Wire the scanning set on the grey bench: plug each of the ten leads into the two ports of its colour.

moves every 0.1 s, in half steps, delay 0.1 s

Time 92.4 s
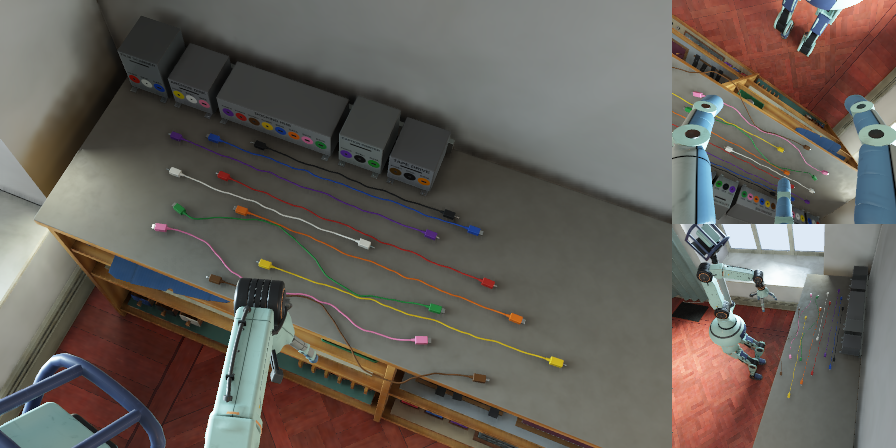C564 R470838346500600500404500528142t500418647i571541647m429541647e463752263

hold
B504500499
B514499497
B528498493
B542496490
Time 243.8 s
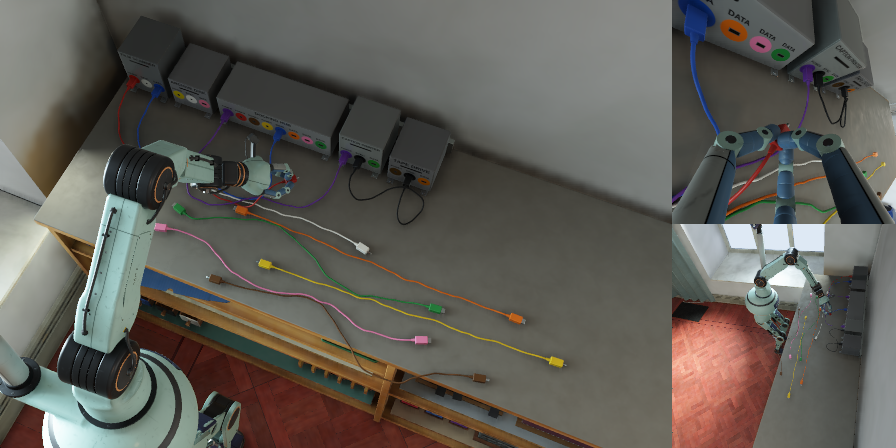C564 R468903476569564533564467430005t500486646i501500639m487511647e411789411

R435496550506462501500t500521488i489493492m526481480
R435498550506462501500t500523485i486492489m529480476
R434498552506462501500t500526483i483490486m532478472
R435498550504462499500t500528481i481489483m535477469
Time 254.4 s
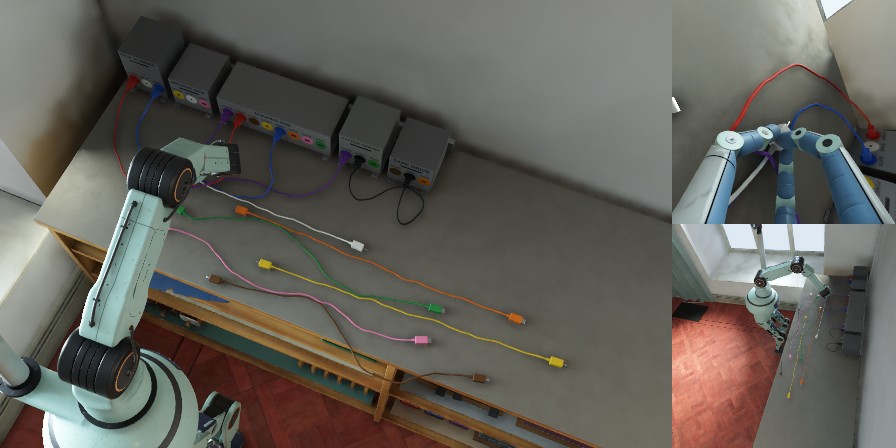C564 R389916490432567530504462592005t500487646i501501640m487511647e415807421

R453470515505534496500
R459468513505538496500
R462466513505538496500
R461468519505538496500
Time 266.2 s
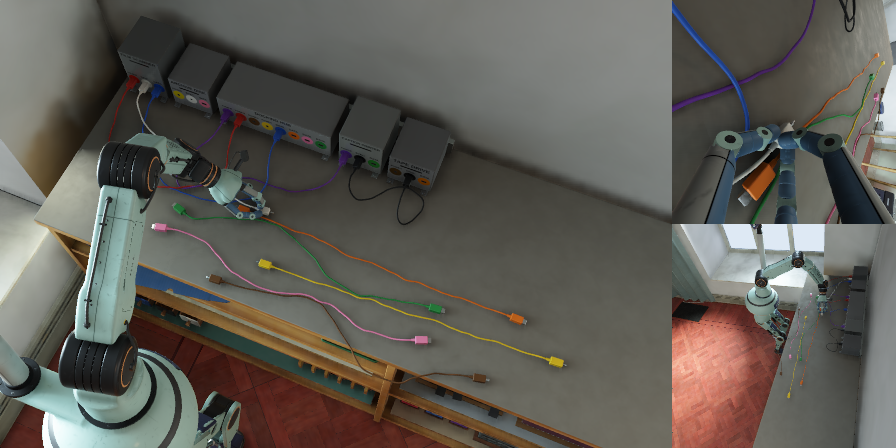C564 R451919462571567481510463408005t500486646i501501639m489512647e400805424

Ri488493492
Rt500523487i485492490m527479478
R500494500t500527483i481489485m532476472
R500484500t500528482i480489484m533476470
R500468500500496500500t500524486i485492489m528479477
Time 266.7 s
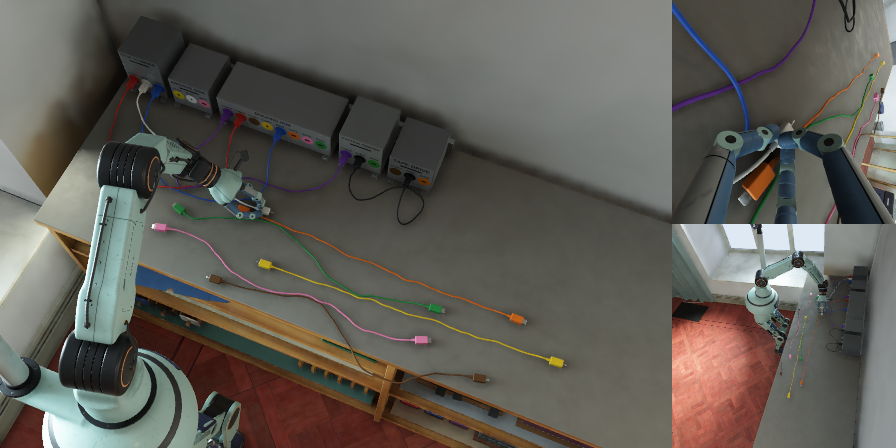C564 R451918462571567481510463408005t500486646i501500639m489512647e400805424

R497450503500490500500t500520489i489494493m524481481
R488438510502478499500
R477432519502468496500t500521488
R461448532500466497500
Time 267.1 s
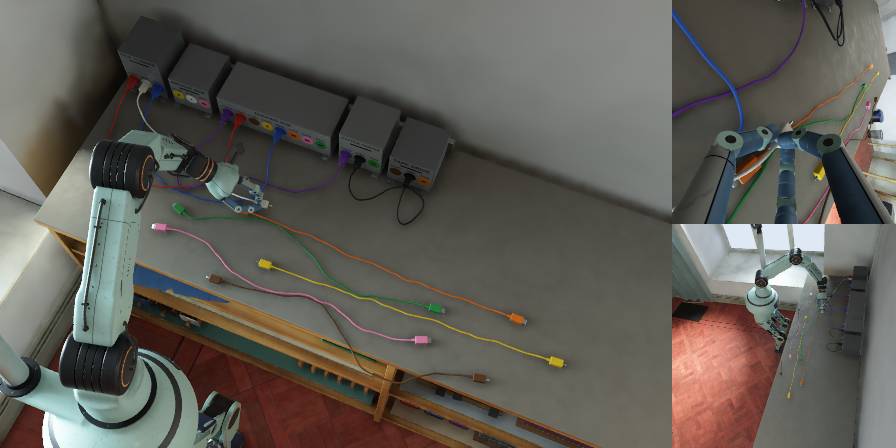C564 R450908463573567488518463409005t500486646i501500639m489511647e399796420

R451466545500464497500
R445484553500462497500
R443494554500462497500
R442500553502464499500
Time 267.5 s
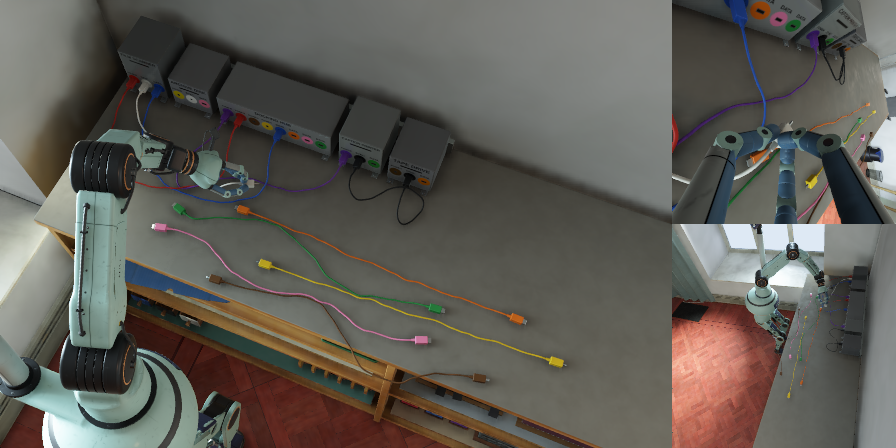C564 R441900472575565508541463417005t500486646i501500639m489511647e393789416

R441502554503462497500
R442502555502462496500
R443502554500462497500
R443502554502464499500
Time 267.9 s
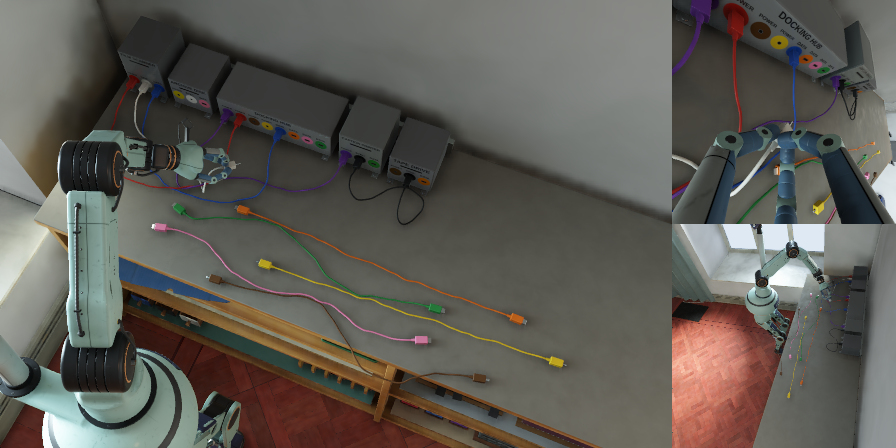C564 R428900485571564529562462431005t500486646i501500639m489511647e387790416

R445502553503464497500t500523486i486492489m527479477
R445500553503462497500i486492490m527479478
R446500554502462499500i486492489m527479477
R445502556500462497500t500526483i483491486m530478473
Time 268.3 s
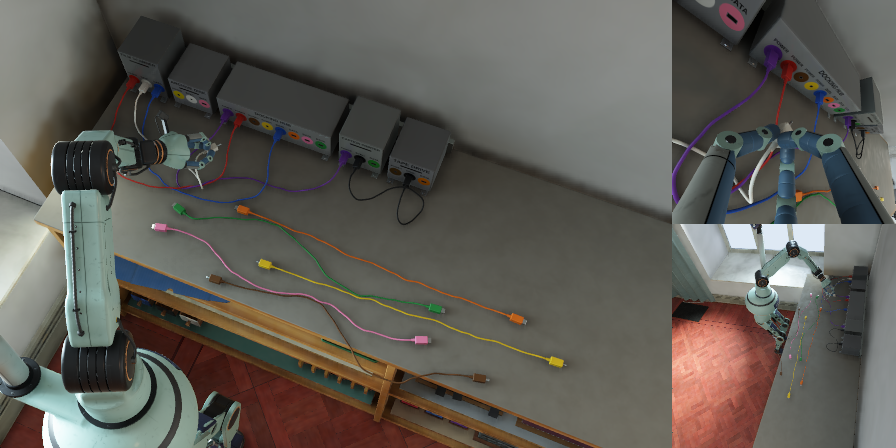C564 R416901497562562548578462450005t500486646i501500639m489511647e384791417

R445502556502462496500t500528481i481489483m533476470
R445502556503462497500
R448502556502462499500
R453508556502462499500
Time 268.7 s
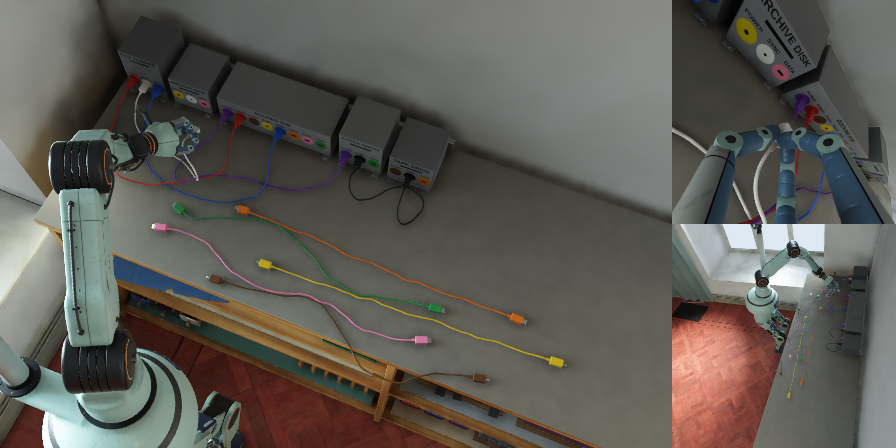C564 R403901509547560564588460473004t500486646i501500639m489511647e382793419

R460516561502464499500
R477526560502472499500
R492534553502480499500
R502530537502490499500
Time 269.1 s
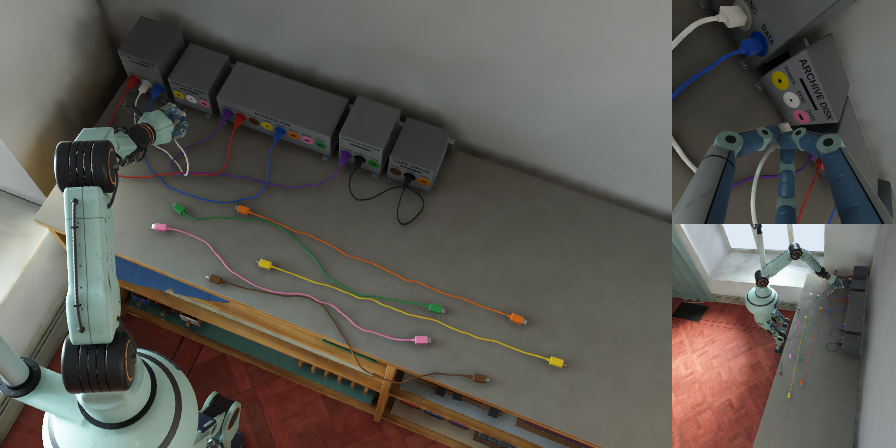C564 R394904523531559574591459495004t500486646i501500639m489511647e383799423

R505520522
R505508509t500526483i482490485m531477472
Rt500521488i488493492m525480480
Rt500520489i489494493m524481481
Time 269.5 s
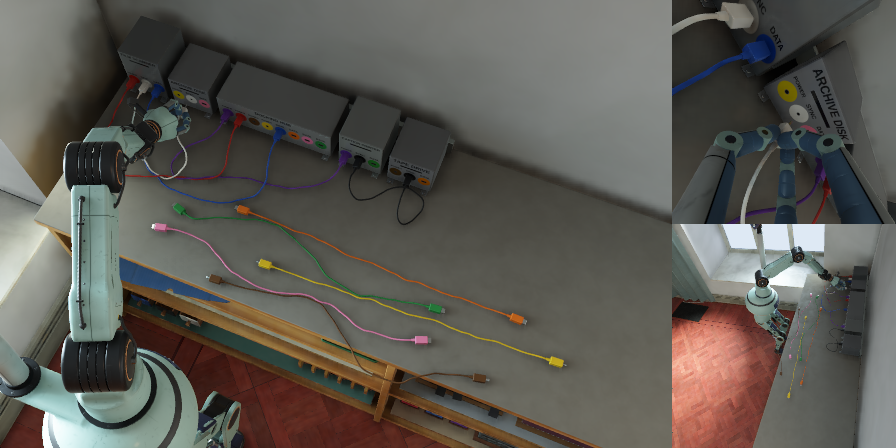C564 R394909528528559576591458499004t500486646i501500639m489511647e383805426

R501500502500498500500
Ri489494492
R500500500
hold
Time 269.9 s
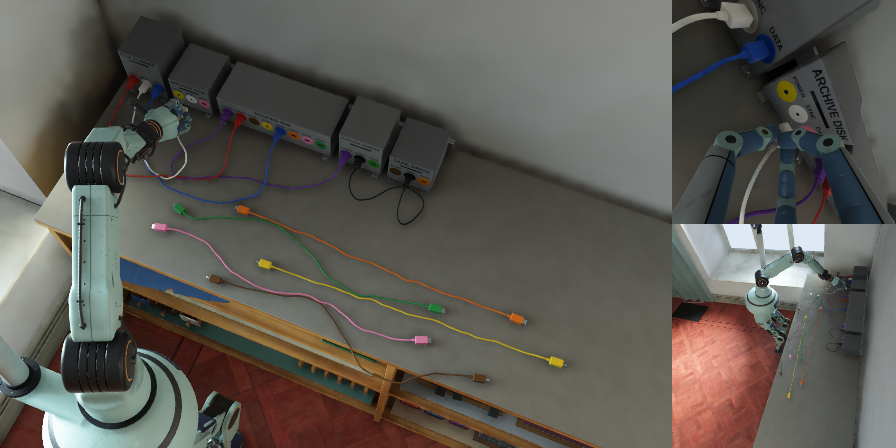C564 R395909528527559576591458500005t500486646i501500639m489511647e384805426

R502500506503502500500
R503502513507504502500
R504502515507506502500
R506502513506504501500
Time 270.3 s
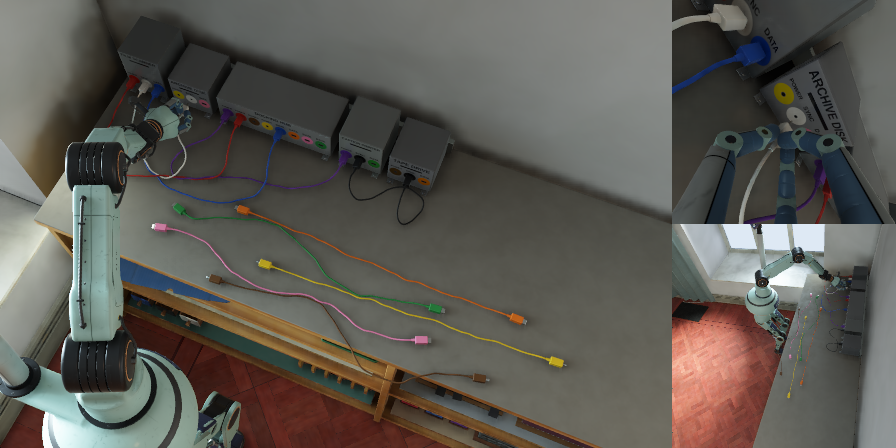C564 R395909530528557577591459497005t500486646i501500639m489511647e384806426

R505502512
R505502509
R505502506
R504504505
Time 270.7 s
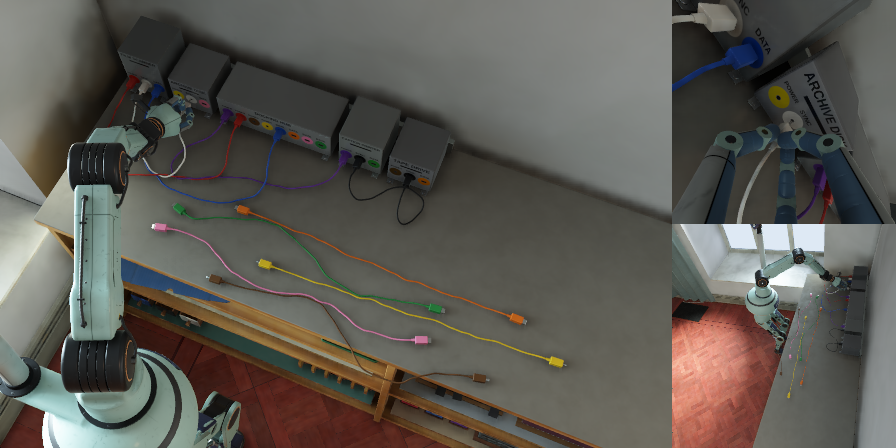C564 R396910532529555578591459495005t500486646i501500639m489511647e384809427

R503504503
R503502503
R503500503
R502500506
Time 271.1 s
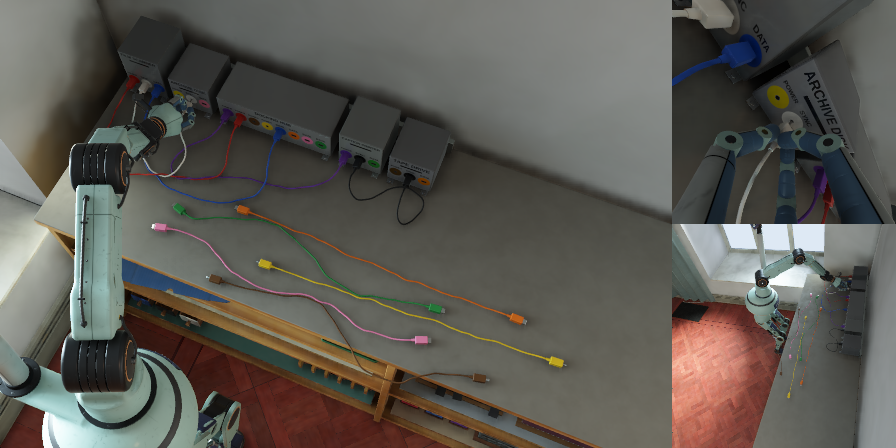C564 R397910533529555578591459495005t500486646i501500639m489511647e384810428

R501500507
R502500506
R502500506t500524486i486492490m528479477
Rt500526483i483491487m530478473
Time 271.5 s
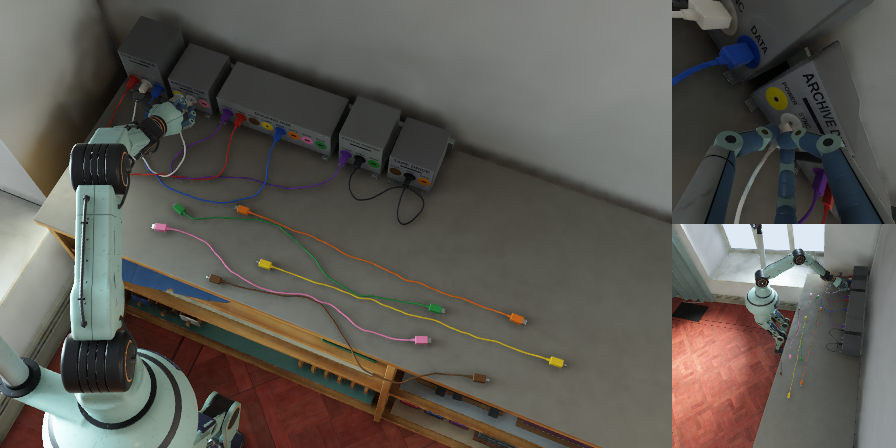C564 R397910534529555578591459495005t500486646i501500639m489511647e384810428

Rt500528481i481489484m533476470
hold
hold
R502498506
R503498510
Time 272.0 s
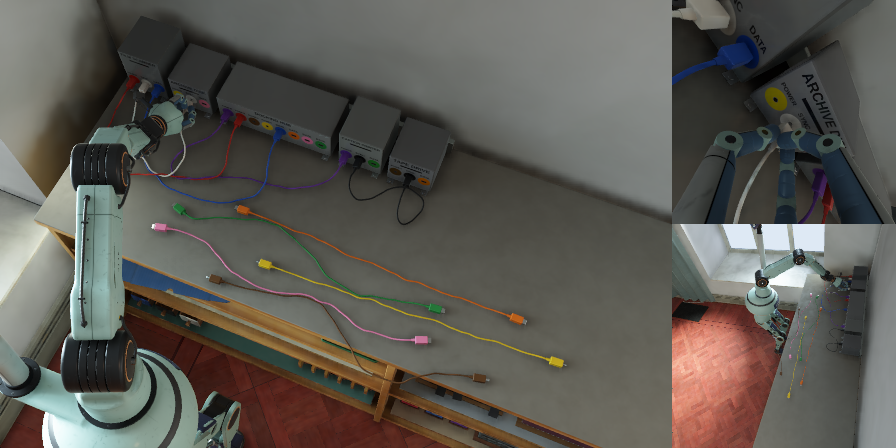C564 R397910534529555578591459495004t500486646i500500639m489511647e384810428

R505500512
R506502513
R505502516
R508502519
